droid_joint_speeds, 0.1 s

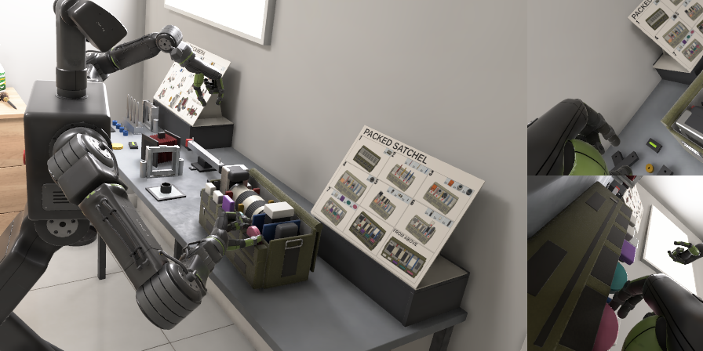R joints 45 55 -90 119 -84 -32 50, 456 -69 142, 98 20 1, -20 97 11, 50, tips 14 14 124, 24 79 125, 6 78 124, -10 40 61, -21 39 55. L joints 97 88 -65 121 87 -75 27, 418 355 362, 17 -4 -99, -97 15 -17, 14, tips 15 -26 124, 15 -68 125, 6 -43 74, -10 -40 66, -22 -39 59. Torso joints 428. Base. Camera 44 -1255 814, 31 87 -38, 95 -29 12

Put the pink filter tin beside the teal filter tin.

[0.13, 0.13, 0.12, 0.30, 0.54, 0.12, -0.40, 0.38, 0.000, 0.000, 0.000, -0.001, 0.031, 0.002, 0.000, 0.031, 0.001, 0.001, 0.009, 0.019, -0.003, 0.006, 0.026, 0.00, 0.00, 0.00, 0.00, 0.00, 0.00, 0.00, 0.85, 0.000, 0.000, 0.000, 0.000, 0.000, 0.000, 0.000, 0.000, 0.000, 0.000, 0.000, 0.000, 0.000, 0.000, 0.000, 0.000, 0.000, 0.000, 0.00]
